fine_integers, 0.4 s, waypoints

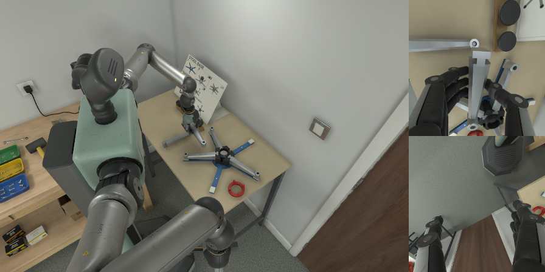R 308 -411 327, 0 0 -100, 10 100 0, 126, tips 0 -75 145, 23 74 147, 0 74 147, -23 74 147. L 389 360 127, 12 9 -99, 95 26 13, 24, tips 0 20 143, 23 -22 146, 0 -21 146, -23 -21 146. Base. Camera 226 -628 1165, 15 65 -74, 97 -23 -1
30767,-41085,32684,-1539,-31350,-28,12610,0,-7531,14509,2303,7365,14673,0,7365,14673,-2303,7364,14673,38945,36024,12731,18688,24668,2166,2385,0,2031,14326,2303,-2181,14643,0,-2123,14619,-2303,-2067,14587,0,0,0

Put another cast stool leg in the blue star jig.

30754,-41137,32695,-1537,-31353,-38,12610,0,-7528,14510,2303,7360,14675,0,7360,14675,-2303,7360,14675,42951,22616,12495,23503,20010,1035,901,0,-568,13126,2303,-181,13843,0,-343,14000,-2303,-409,13990,4,-2,-2
